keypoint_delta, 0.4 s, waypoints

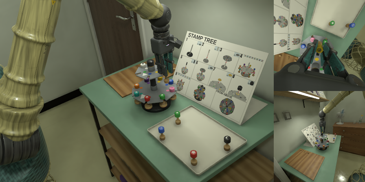R 34 563 1016, 0 100 0, -79 0 -61, 20. Base. Camera 779, -8 54 84, 99 15 0

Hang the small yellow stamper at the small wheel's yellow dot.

R482500519485500487516500511 B500500500
